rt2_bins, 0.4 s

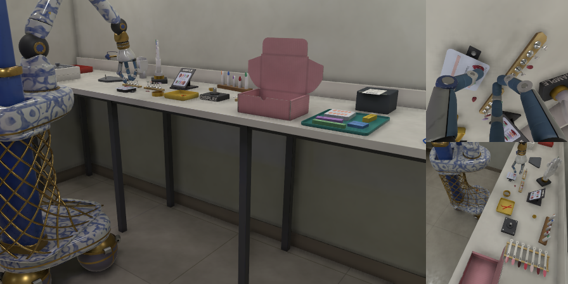R 451 -226 854, 17 -8 -98, 90 -40 19, 19, tips 0 -36 147, 8 4 147, -7 4 147. Base. Camera -1387 -1100 1153, 92 23 -30, 24 -97 -1

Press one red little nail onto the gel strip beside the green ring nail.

0 153 141 136 143 166 147 221 128 128 128 128 128 128 128 128 128 128 128 128
